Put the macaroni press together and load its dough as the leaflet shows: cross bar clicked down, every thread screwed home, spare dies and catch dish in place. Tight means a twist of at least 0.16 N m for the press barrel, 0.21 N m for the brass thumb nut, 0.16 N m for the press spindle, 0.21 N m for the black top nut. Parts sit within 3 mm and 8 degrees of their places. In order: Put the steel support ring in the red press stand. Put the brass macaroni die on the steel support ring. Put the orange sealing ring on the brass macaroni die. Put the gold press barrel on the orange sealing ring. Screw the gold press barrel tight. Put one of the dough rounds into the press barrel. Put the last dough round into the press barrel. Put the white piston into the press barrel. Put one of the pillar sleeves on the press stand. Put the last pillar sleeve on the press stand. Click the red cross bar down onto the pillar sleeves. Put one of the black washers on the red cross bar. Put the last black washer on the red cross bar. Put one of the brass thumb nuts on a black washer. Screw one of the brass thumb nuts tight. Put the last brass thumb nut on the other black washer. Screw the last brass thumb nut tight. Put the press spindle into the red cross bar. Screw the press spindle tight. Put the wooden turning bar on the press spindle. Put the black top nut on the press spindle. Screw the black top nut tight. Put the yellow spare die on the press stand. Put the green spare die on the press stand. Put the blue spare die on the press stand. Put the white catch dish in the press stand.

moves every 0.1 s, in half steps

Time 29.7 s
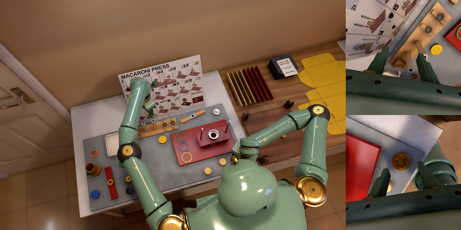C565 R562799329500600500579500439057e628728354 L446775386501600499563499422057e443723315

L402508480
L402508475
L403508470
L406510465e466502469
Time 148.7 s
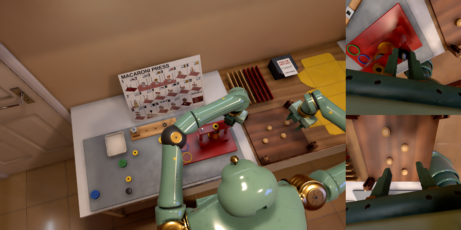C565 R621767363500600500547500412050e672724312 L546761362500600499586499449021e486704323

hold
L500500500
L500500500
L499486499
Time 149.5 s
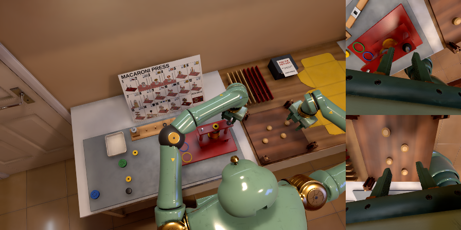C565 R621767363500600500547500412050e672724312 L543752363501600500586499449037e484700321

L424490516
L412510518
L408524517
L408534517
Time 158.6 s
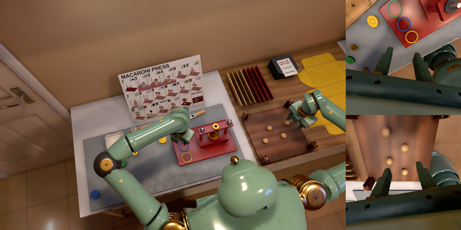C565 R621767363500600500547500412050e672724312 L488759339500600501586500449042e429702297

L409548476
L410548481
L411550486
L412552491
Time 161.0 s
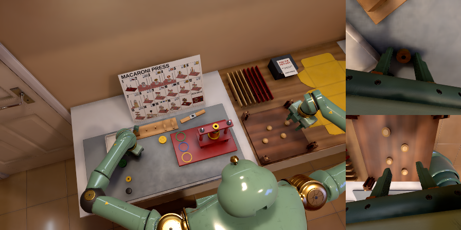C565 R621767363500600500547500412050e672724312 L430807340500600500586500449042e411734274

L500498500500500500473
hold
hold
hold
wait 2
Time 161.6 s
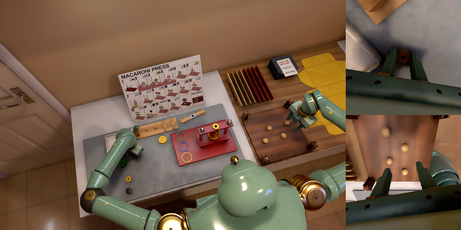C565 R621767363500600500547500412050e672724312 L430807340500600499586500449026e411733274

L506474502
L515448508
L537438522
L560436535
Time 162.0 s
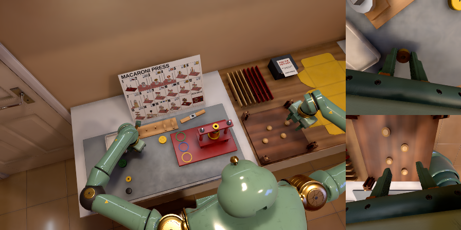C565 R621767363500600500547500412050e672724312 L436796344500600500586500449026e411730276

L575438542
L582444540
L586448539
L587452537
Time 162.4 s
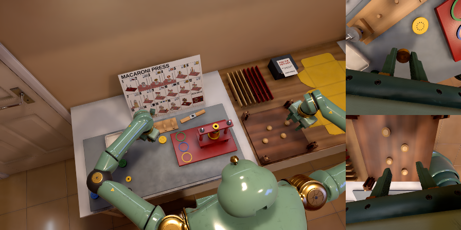C565 R621767363500600500547500412050e672724312 L454784353499600500586500449026e418724289

L588454533
L591454530e549460557
L594454527
L594456524
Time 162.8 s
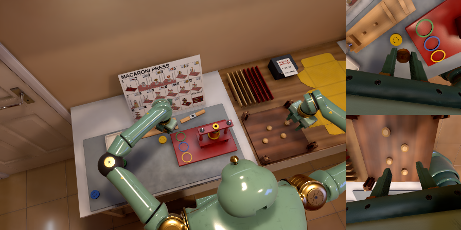C565 R621767363500600500547500412050e672724312 L475774359500600499586500449026e429716302

L593458521
L595458520
L597458517
L599460512
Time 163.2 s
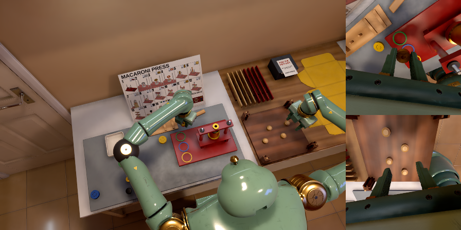C565 R621767363500600500547500412050e672724312 L496765364500600499586500449026e444708312

L598462510
L598462507
L598464504
L599466500
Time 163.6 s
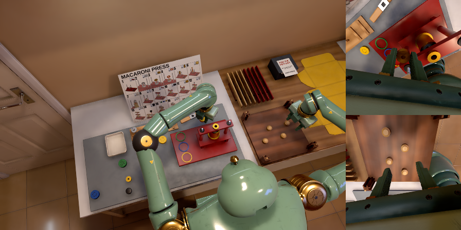C565 R621767363500600500547500412050e672724312 L518757365500600499586500449026e461702319

L600468495
L600468493
L596476489
L586486488503502500500
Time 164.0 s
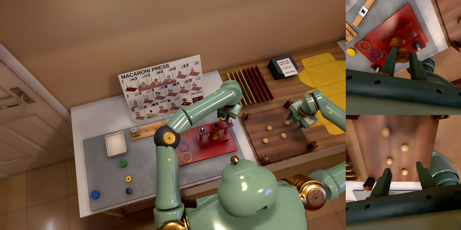C565 R621767363500600500547500412050e672724312 L540751363500600499586500449026e481698321

L557502489
L529516494
L511514496
hold
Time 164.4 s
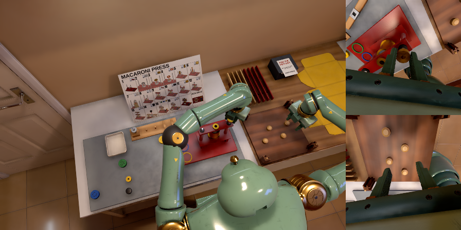C565 R621767363500600500547500412050e672724312 L547753362500600500585500448026e488699321

hold
hold
L499502499
L497506497499500499500
L497508497
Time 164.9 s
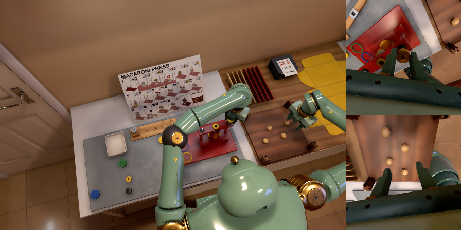C565 R621767363500600500547500412050e672724312 L546754362500600500585499448026e487700321

L499508499
L500508500
L501510499
L499512499
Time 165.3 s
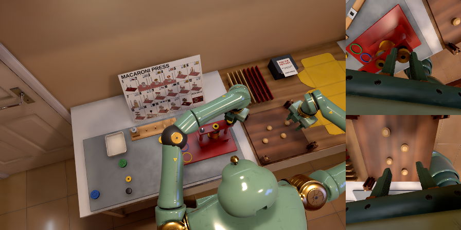C565 R621767363500600500547500412050e672724312 L546756362500600499585499448026e487701322

L499510499
L499508499
L500510500
L500508500
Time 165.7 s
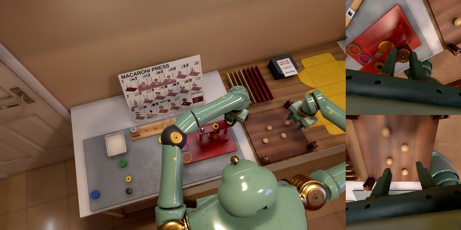C565 R621767363500600500547500412050e672724312 L546758362501600499585499448026e486702322

L499498499
hold
hold
hold
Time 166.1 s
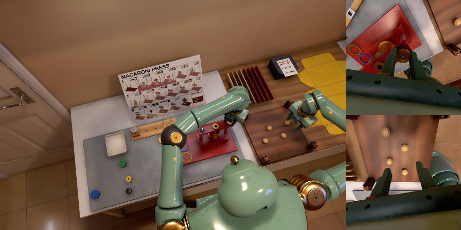C565 R621767363500600500547500412050e672724312 L546758362501600499585499448026e486702322

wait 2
L500500500
L500500500500506500500
L500502500500544500500
L499502499500584500500
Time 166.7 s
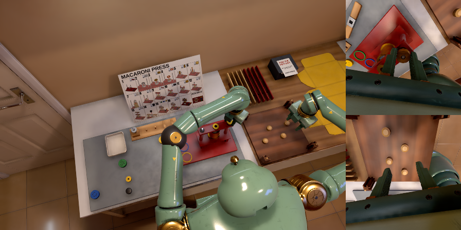C565 R621767363500600500547500412050e672724312 L546758362500600499571499430026e486704323

L499502499500602500500
L500502497500606500500
L500502497500606500500
L499502499499606499500
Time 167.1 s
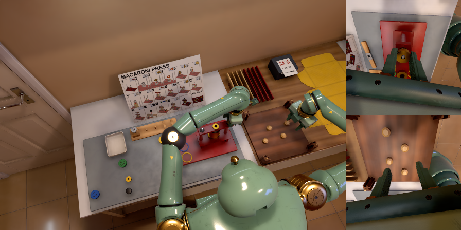C565 R621767363500600500547500412050e672724312 L546758362500600499499499400025e486712325

L499502499499606499500
L499502499500606500500
L499502499499606499500
L499502499499606499500
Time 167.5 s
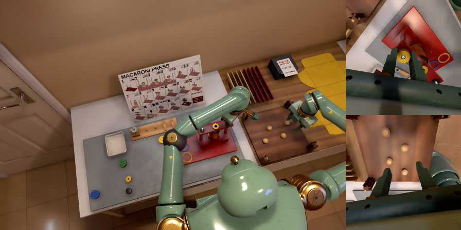C565 R621767363500600500547500412050e672724312 L546758362500600499427499432025e486720326

L499502499499606499500
L499502499500606497500e501522501
L499502499500606497500e497510500
L497502500499606499500e500506500
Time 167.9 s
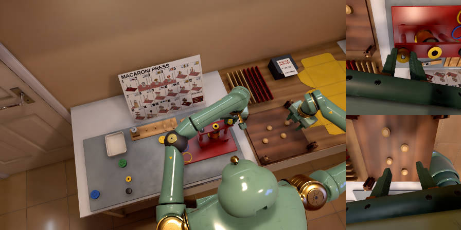C565 R621767363500600500547500412050e672724312 L546758362500600499400500507025e487724326

L499502501499606499500e500504500
L499502501500606497500e497502500
L499502501500606497500e497500500
L499502501500606497500e497504500
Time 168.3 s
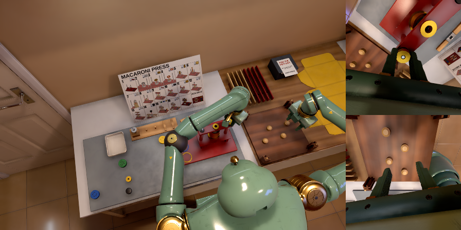C565 R621767363500600500547500412050e672724312 L546758362500600499436500577025e487724326

L499500501500606497500e500510500
L499500501500604497500e501510501
L499500501499606499500
L500500500499598499500
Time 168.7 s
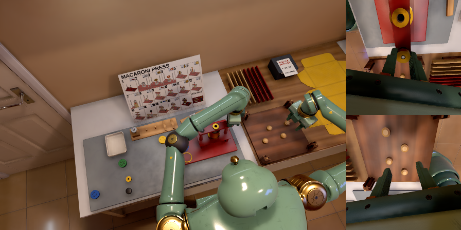C565 R621767363500600500547500412050e672724312 L545759362500600499511501599025e488726326

L500500500499560499500
L500500500499522499500
hold
hold
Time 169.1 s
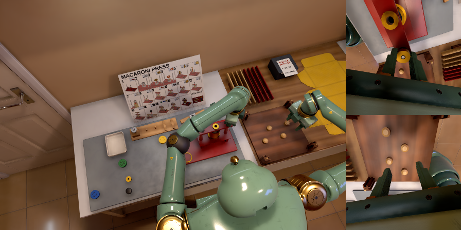C565 R621767363500600500547500412050e672724312 L545759362500600499529501596025e489729326

L500500500500492500512
L500500500500480500500
L501500499500446500500
L503500497500410500500
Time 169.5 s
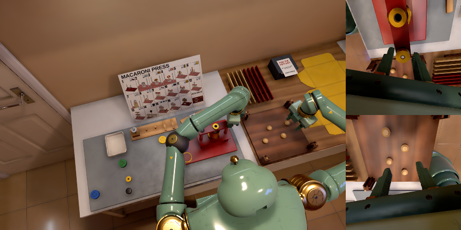C565 R621767363500600500547500412050e672724312 L546759362500600499499501600037e488727326

L501498499500396500500
L499498499500394500500
L499498499500394500500
L500498497500394500500
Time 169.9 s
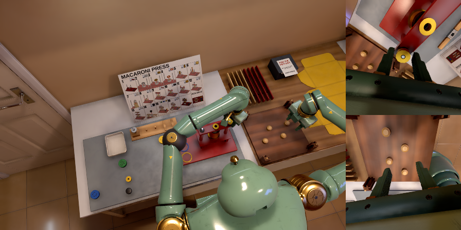C565 R621767363500600500547500412050e672724312 L546759362500600499426501567037e486719326

L501498499500394500500
L500500500501394501500
L499500499501394501500
L499498499500394500500
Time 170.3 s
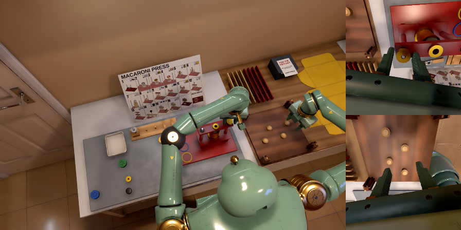C565 R621767363500600500547500412050e672724312 L546759362500600499400500491037e485711325

L499498499500394500500
L500498500500394500500
L501498499500396500500
L500498500500394500500
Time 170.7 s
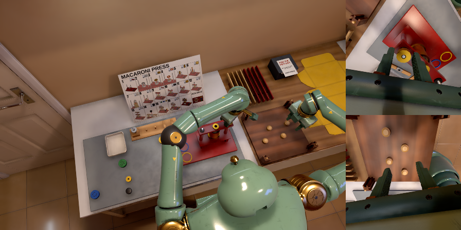C565 R621767363500600500547500412050e672724312 L546759362500600499438500421037e486703322

L499498499500394500500e505480494
L499498499500394500500e503490497
L499500499500394500500e500498500
L500500500499394501500e504498498
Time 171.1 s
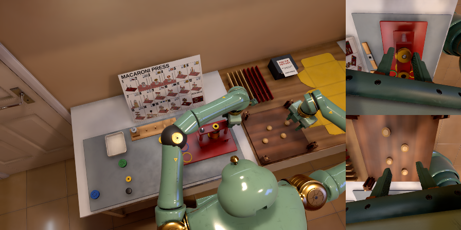C565 R621767363500600500547500412050e672724312 L546759362500600499516499401037e487700321

L501498499500394500500e501502501
L500498497500394500500e497500500
L499498499500394500500e500498500
L499500499500394500500e501500501
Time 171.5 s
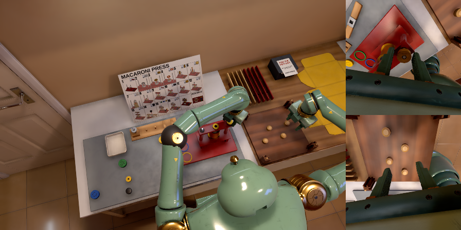C565 R621767363500600500547500412050e672724312 L546759362500600499583499444037e487700321

L501500499500394500500e501502501
L500500500500394500500e503502503
L500498500500394500500e500500500
L500498497500394500500e500504503
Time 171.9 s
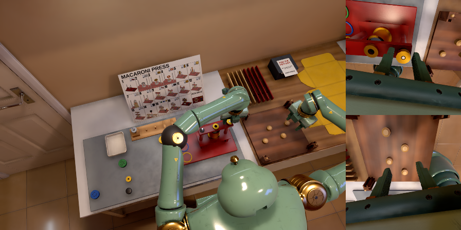C565 R621767363500600500547500412050e672724312 L546759362500600499597500523037e487700321

L500500497500394500500e499498499
L499500499500394500500e501494499
L500498500500394500500
L501498499500400500480
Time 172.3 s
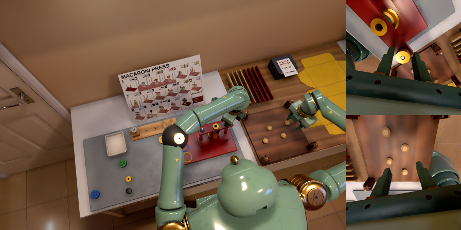C565 R621767363500600500547500412050e672724312 L546759362500600499550501586035e488698321

L500498497500432500500
L500498500500470500500
L500498500500496500500
L500498500500516500500
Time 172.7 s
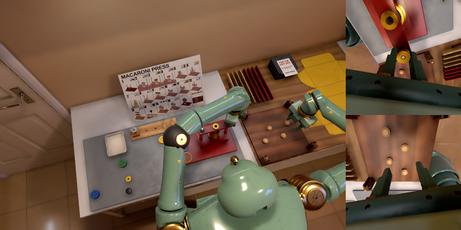C565 R621767363500600500547500412050e672724312 L546759362500600499532501595025e489695319

L500498500500556500500
L500498500500592500500
L500498500500606500500
L500498500499608499500
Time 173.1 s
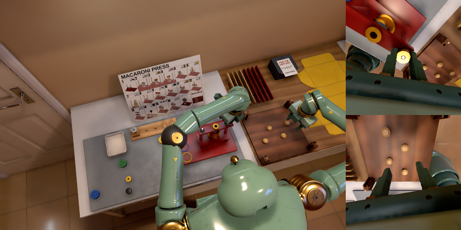C565 R621767363500600500547500412050e672724312 L546759362500600499585501553025e487701322

L500498500499608499500
L500498500499608499500
L499498499499608499500
L499498499501606499500
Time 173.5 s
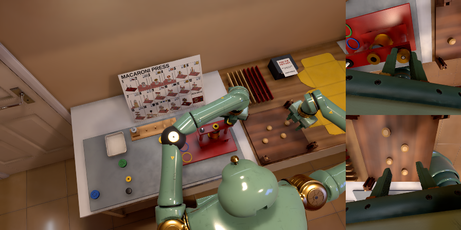C565 R621767363500600500547500412050e672724312 L546759362500600499596500473025e486709324

L499498499500606497500
L499498499499608499500
L499498499500608500500
L499498499499608499500e504544504
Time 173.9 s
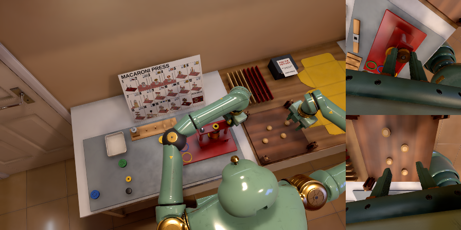C565 R621767363500600500547500412050e672724312 L546759362500600499545499411025e486717326

L499498499499608499500
L499498499500608497500
L497498500500608497500e504520501
L497498500501608499500e501502501
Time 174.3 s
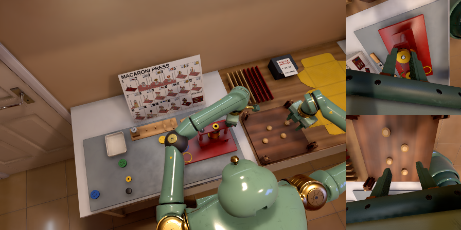C565 R621767363500600500547500412050e672724312 L546759362500600499464499407025e487725326

L497498500500606500500e500500500
L497498500500606500500e500500500
L499498501501608499500e500500500
L499498501501608499500e500498500
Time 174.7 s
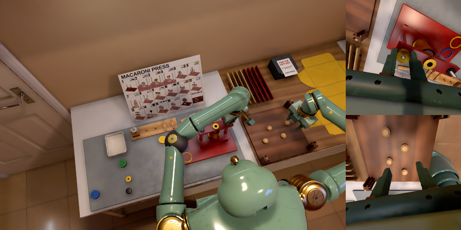C565 R621767363500600500547500412050e672724312 L546759362500600499407500464025e488725326

L499498501501608499500e497496500
L499498501500608497500e497500500
L499498501500606497500e497500500
L499498501501606499500e497498500
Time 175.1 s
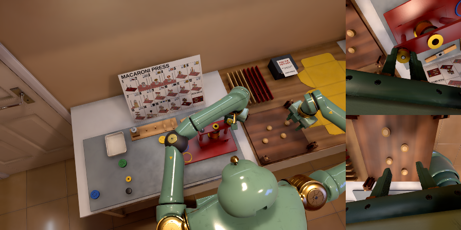C565 R621767363500600500547500412050e672724312 L546759362500600499410500544025e487725326

L499500501501608499500e497498500
L499498501500608497500e500504500
L500498500500608497500e501508501
L500498500500608497500
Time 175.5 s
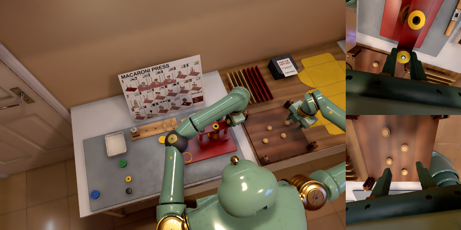C565 R621767363500600500547500412050e672724312 L546759362500600499473501596025e488725326

L500498500500608497500
L500498500500600497500
L500498500499560499500
L500498500499520499500
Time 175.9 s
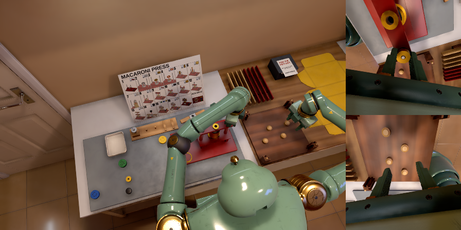C565 R621767363500600500547500412050e672724312 L546759362500600499530501595025e490731326

hold
hold
L500500500500500500500
hold
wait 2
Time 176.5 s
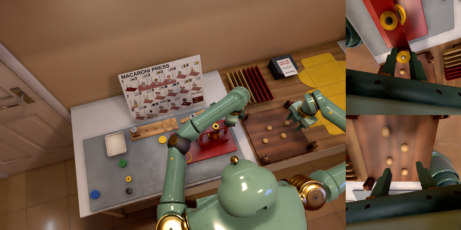C565 R621767363500600500547500412050e672724312 L546759362500600499531501595025e490731326

L501498499500492500512
L501498499500478500500
L503498497500444500500
L503498497500410500500
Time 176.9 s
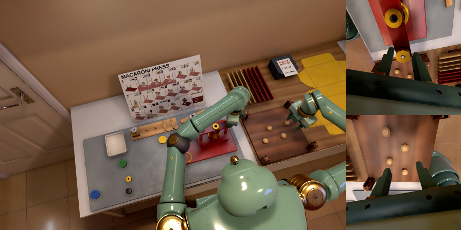C565 R621767363500600500547500412050e672724312 L546759362500600499510501599037e489729326

L501498499500396500500
L500498497500394500500
L500498497500394500500
L500498497500394503500
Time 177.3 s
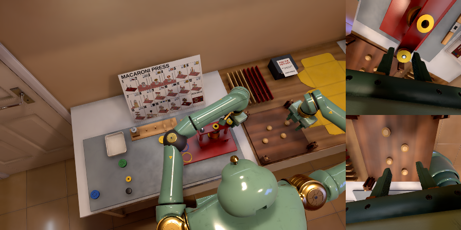C565 R621767363500600500547500412050e672724312 L546759362501600499435501576037e486721326

L499498499499394501500
L500498500500394500500
L500498500501394501500
L499498499501394501500
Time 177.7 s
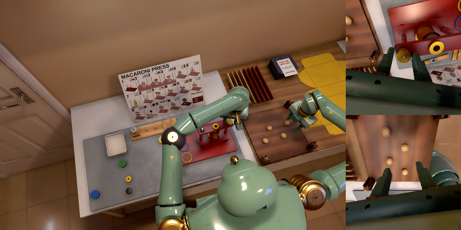C565 R621767363500600500547500412050e672724312 L546759362500600499400500504037e486712325

L500498497500394500500
L500498500500394500500
L500498500500394500500
L499498499500394500500
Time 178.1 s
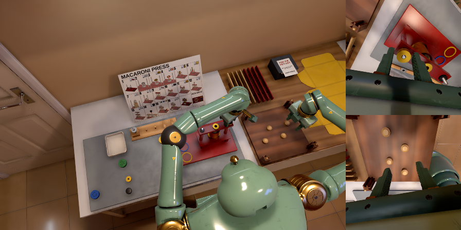C565 R621767363500600500547500412050e672724312 L546759362500600499429500429037e486704323

L499500499501394501500
L500500500501394501500e508482494
L501498499500394500500e503498500
L499498499499394499500e497500500
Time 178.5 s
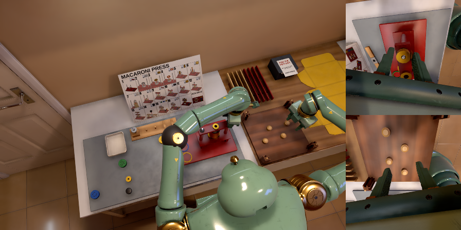C565 R621767363500600500547500412050e672724312 L547759362500600500504500400037e487700321

L499498499500394500500e501500501
L499498499500394500500e499502501
L501500499500394500500e499504501
L500500500500394500500e501502501
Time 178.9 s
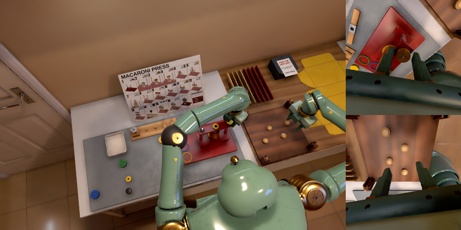C565 R621767363500600500547500412050e672724312 L546759362500600499576499435037e487700322

L499498499500394500500e500498500
L500498497500394500500e499502501
L500498497500394500500e501500501
L500500500500394500500e503498500
